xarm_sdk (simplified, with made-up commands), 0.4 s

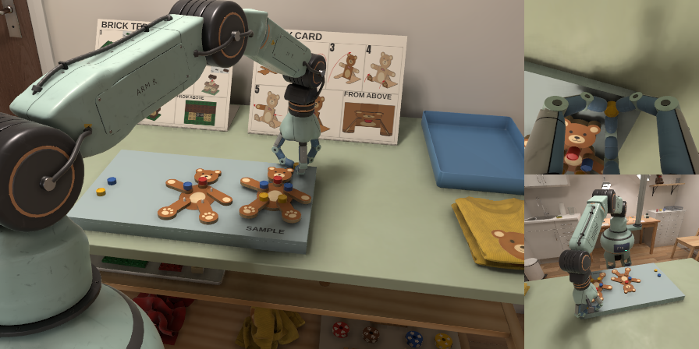R 582 -315 34, 1 1 -100, -29 -96 -1, 15, tips 0 -16 132, 13 8 131, -14 7 131. Base. Camera -500 -330 657, 86 8 -51, 10 -99 1
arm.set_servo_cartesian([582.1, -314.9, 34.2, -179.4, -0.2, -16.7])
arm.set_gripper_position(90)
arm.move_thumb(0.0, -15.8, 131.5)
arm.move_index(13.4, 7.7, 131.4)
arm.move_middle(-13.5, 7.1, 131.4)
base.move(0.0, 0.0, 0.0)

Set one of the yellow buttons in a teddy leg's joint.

arm.set_servo_cartesian([561.5, -294.6, 69.6, -179.3, 0.2, -17.2])
arm.set_gripper_position(2)
arm.move_thumb(0.0, -12.0, 129.6)
arm.move_index(7.3, 4.1, 127.6)
arm.move_middle(-8.4, 4.4, 128.5)
base.move(-0.1, 0.2, 0.0)
